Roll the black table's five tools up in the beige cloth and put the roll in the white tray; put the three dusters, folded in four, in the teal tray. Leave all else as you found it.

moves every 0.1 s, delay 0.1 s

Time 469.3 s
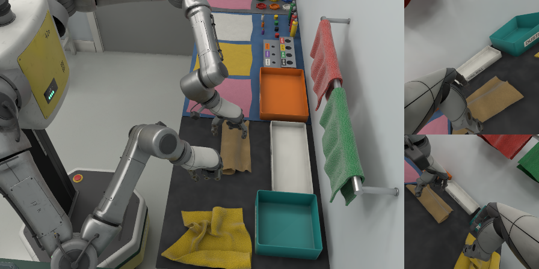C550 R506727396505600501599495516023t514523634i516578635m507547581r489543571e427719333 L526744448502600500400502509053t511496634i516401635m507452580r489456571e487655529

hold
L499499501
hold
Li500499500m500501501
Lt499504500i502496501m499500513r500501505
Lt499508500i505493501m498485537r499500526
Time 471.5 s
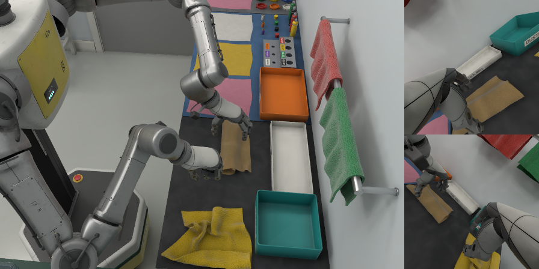C550 R506727396505600501599495516023t514523634i516578635m507547581r489543571e427719333 L526744448502600500400502509082t511497634i525400635m506399635r489398631e487656529

L499503500t500501500
L499503500
L499503500
L499503501
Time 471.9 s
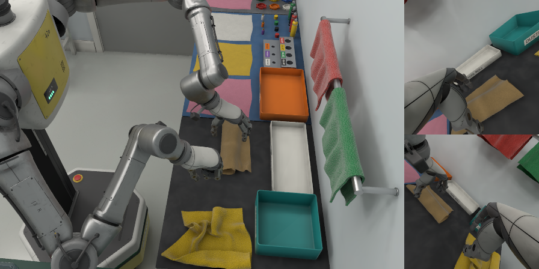C550 R506727396505600501599495516023t514523634i516578635m507547581r489543571e427719333 L526746448502600500400502509083t511499634i525399635m506399635r489398631e487657529

L499504501
L499504501
L499504500t500498500i500503500m500503500r500503500
L499504500t501496500i500505500m500505500r500505500
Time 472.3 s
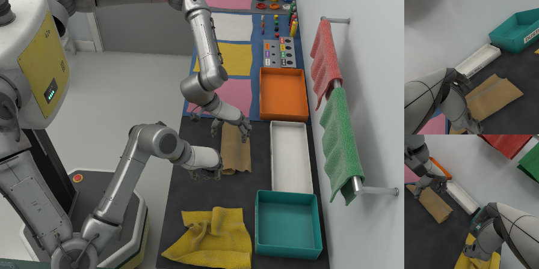C550 R506727396505600501599495516023t514523634i516578635m507547581r489543571e427719333 L526748448502600500400502509083t511499634i525399635m506399635r489398631e487658528

L499505501m500505500
L499506501t501496500i500504500r500504500
L499506501t500498500i500502500m500501500
L499505500t500491500i500505500m500503500
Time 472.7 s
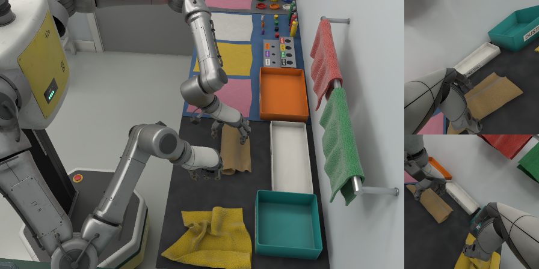C550 R506727396505600501599495516023t514523634i516578635m507547581r489543571e427719333 L526750448502600500400502509074t511494634i525404635m506404635r489404631e487660528

L499503500t500499500i500501500m500501500
L499501500t500495500i500503500m500502500
L499500501t500503500i500498500m500499500
hold
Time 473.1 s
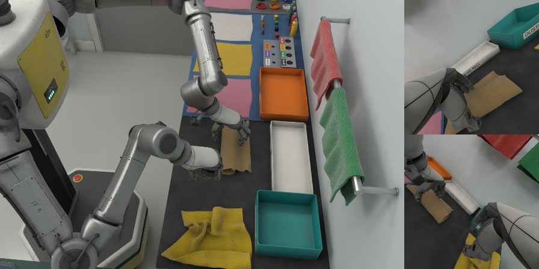C550 R506727396505600501599495516023t514523634i516578635m507547581r489543571e427719333 L526752448502600500400502509067t512490634i525407635m506406635r489405631e487661528

hold
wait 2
L499500500
hold
L499502500
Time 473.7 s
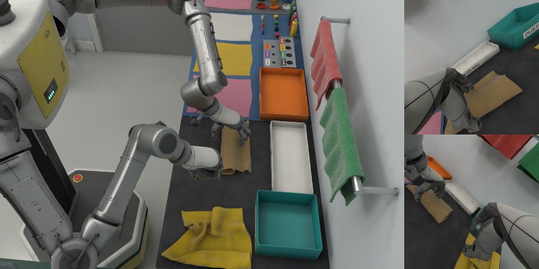C550 R506727396505600501599495516023t514523634i516578635m507547581r489543571e427719333 L526752448502600500400502509071t512492634i525405635m506405635r489405631e487661527

L499504501
L499506501
L499507501
L499507501
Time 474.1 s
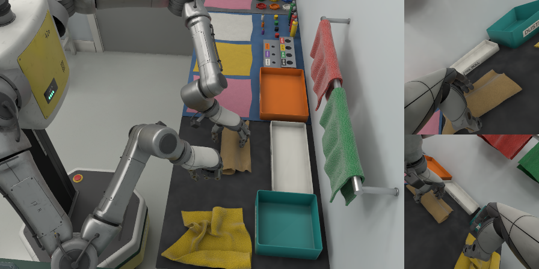C550 R506727396505600501599495516023t514523634i516578635m507547581r489543571e427719333 L526755448502600500400502509071t512492634i525405635m506405635r489405631e487663527

L499507501
L499506500
L499505500
L499503501
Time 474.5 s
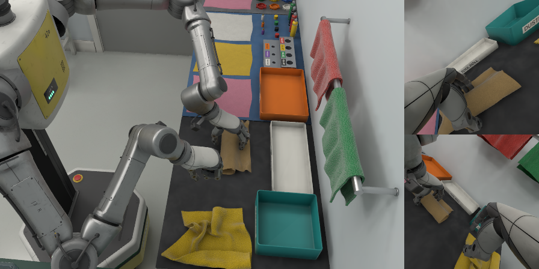C550 R506727396505600501599495516023t514523634i516578635m507547581r489543571e427719333 L526758448502600500400502509071t512492634i525405635m506405635r489405631e487665526

L499501501
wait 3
Lt500498500i500503500m500503500r500503500
Lt501494500i500507500m500507500r500507500
Lt501491500i500505500m500505500r500505500
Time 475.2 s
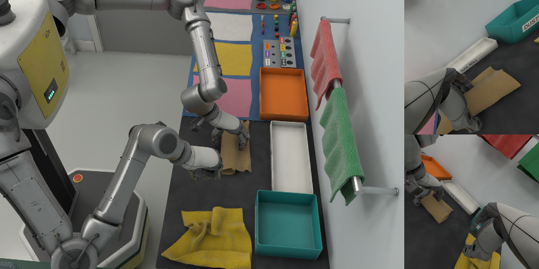C550 R506727396505600501599495516023t514523634i516578635m507547581r489543571e427719333 L526758448502600500400502509069t512492634i525407635m506406635r489406631e487665526

Lt501496500i500505500m500505500r500505500
Lt501497500i500505500m500505500r500505500
Li500502500m500501500r500506500
Lt500491499i500505499m500503499r500505500
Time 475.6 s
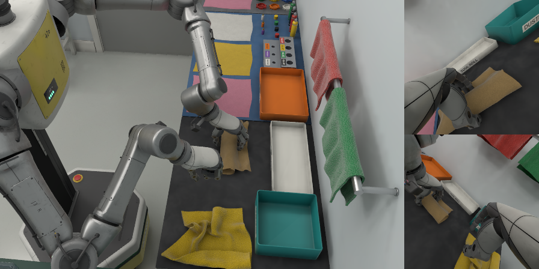C550 R506727396505600501599495516023t514523634i516578635m507547581r489543571e427719333 L526758448502600500400502509056t513485634i525414635m506413636r489413631e487665526

Lt500499500i500501500m500502500r500501500
Lt500496500i500504500m500503500r500502500
Lt500491499i500507500m500505500r500505500
Lt500490498
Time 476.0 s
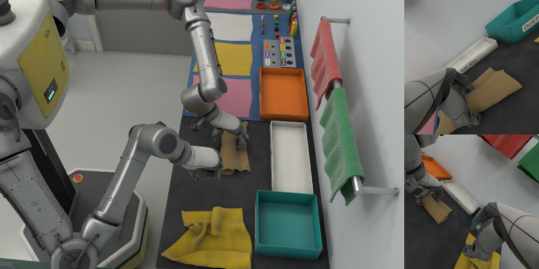C550 R506727396505600501599495516023t514523634i516578635m507547581r489543571e427719333 L526758448502600500400502509049t513481634i525416635m506415635r489416632e487665526

Lt500494499m500504499r500506500
Lt500496500m500503500r500506500
Lt500497500i500503500m500502500
Lt500497500
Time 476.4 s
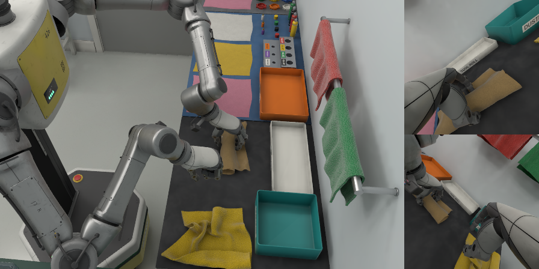C550 R506727396505600501599495516023t514523634i516578635m507547581r489543571e427719333 L526758448502600500400502509045t514480634i525419635m506419635r489421632e487665526

Lr500504499
Lt500497500
hold
Lt500497500i500501500
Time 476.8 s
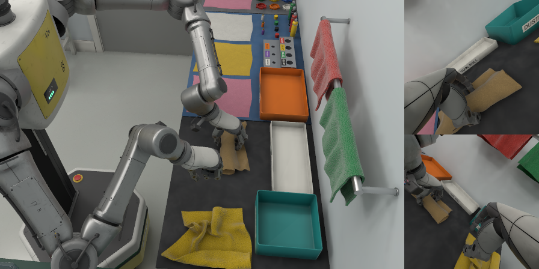C550 R506727396505600501599495516023t514523634i516578635m507547581r489543571e427719333 L526758448502600500400502509046t513481634i525420636m506419635r489422632e487665526

Lr500501500
Lt500497500
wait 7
Lt501491499i500505499m500502500r500502499
Lt501484497i499509498m500505499r500503499
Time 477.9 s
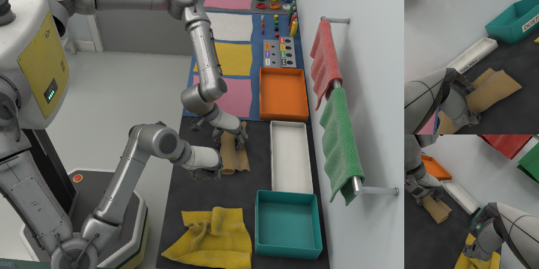C550 R506727396505600501599495516023t514523634i516578635m507547581r489543571e427719333 L526758448502600500400502509045t513481635i525419636m506420635r489422632e487665526

Lt502476494i499513497m500507498r500504499
Lt502476494i499513497r500503499
Lt502477495m500506499
Lt502478495
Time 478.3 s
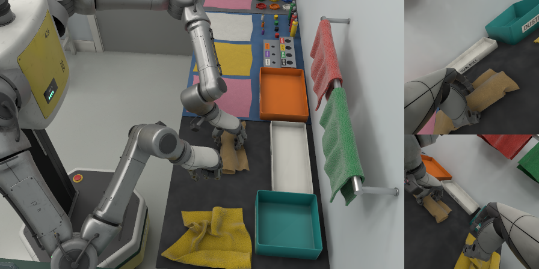C550 R506727396505600501599495516023t514523634i516578635m507547581r489543571e427719333 L526758448502600500400502509041t514478634i525421635m506421635r489422631e487665526

Lt502478495
Lt502479495
Lt501484497i499510499m500506499r500501500
Lt500491499i499507499m500504499
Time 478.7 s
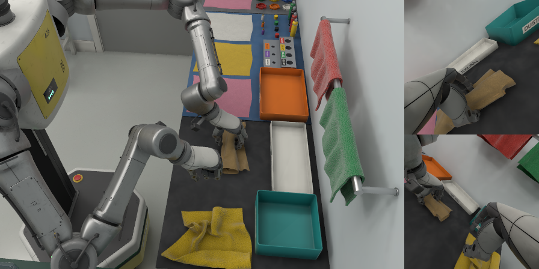C550 R506727396505600501599495516023t514523634i516578635m507547581r489543571e427719333 L526757448502600500400502509038t514475633i525421635m507421635r489423631e487664526

Lt500495500i500505500m500503500r500500501
Lt500494499i500506499m500503499
Lt501491499m500504499
Lt501489498i499506499
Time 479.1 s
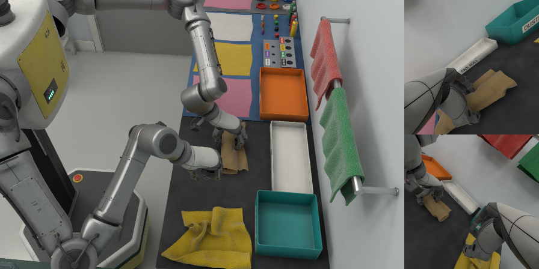C550 R506727396505600501599495516023t514523634i516578635m507547581r489543571e427719333 L526758448502600500400502509041t514479634i525421635m507421635r489422632e487665526

Lt501487498i499507499m500504499r500502499
Lt501486498r500503499
Lt501485498i500508499
Lt501484497i500509498m500505499r500502500
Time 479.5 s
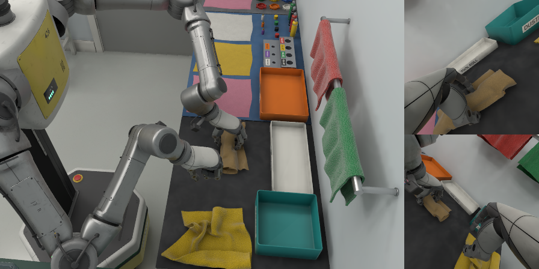C550 R506727396505600501599495516023t514523634i516578635m507547581r489543571e427719333 L526758448502600500400502509039t514477634i524422635m507422635r489423631e487665526

L499499501t501483497i500510498
L499497501t501482496m499506499
L499495501t502480496i499511498
L499493500t502479495i499512497m499507498r500503499
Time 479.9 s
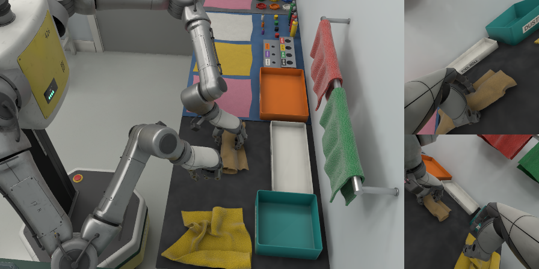C550 R506727396505600501599495516023t514523634i516578635m507547581r489543571e427719333 L526757448502600500400502509039t514477634i525422635m506422636r489423631e487664527

L499492500t502479495i499513497m500507498r500503499
L500490500t500490498i499508499m500505499
L502486500t500492498i499507499m500504499
L502484500t500490497i499508498m500505499
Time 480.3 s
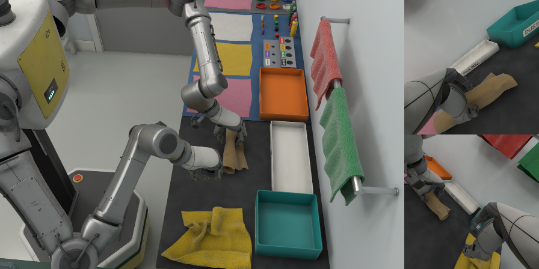C550 R507727396505600501599495516023t514523634i516578635m507547581r489543571e427719333 L527753448502600500400502509023t516466633i524428635m506426635r489425631e487661527

L503483499t500487497i499510498m500506499
L503483499t501486496r500501500
L502486500t501485495i499511497m500506498r500501500
L501490500t501484495i499512497m500507498
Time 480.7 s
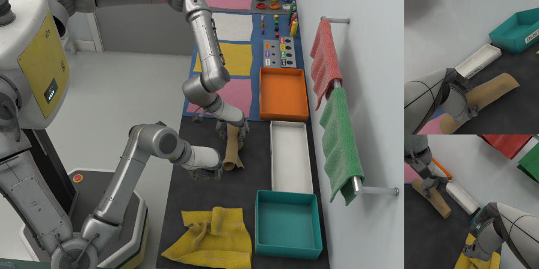C550 R506727396505600501599495516023t514523634i516578635m507547581r489543571e427719333 L528747448502600500400502509022t516466633i524428635m506427635r489426631e487657528

L500493500t501484495r500501500
Lt501484495r500501500
Lt501484495i499513496
Lt501483495m500508497r500501500
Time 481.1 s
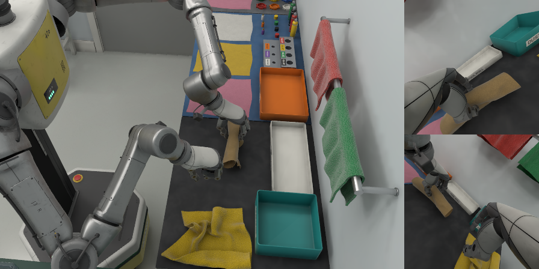C550 R506727396505600501599495516023t514523634i516578635m507547581r489543571e427719333 L528745448502600500400502509022t516466633i524428635m506427636r489427631e487656528

Lt501483495
Lt501483495r500501500
Lt501483495r500501500
Lt501482495
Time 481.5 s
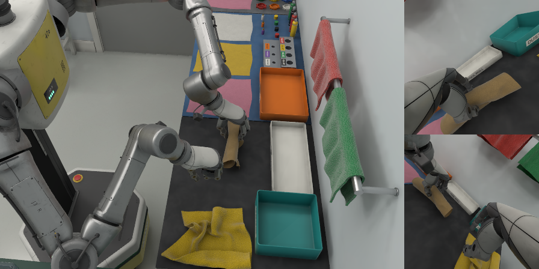C550 R506727396505600501599495516023t514523634i516578635m507547581r489543571e427719333 L528745448502600500400502509022t516467633i524429635m507428635r489427631e487656528

Lt501482495r500502500
Lt501482495
Lt501482494
Lt501482494i499513497r500502500
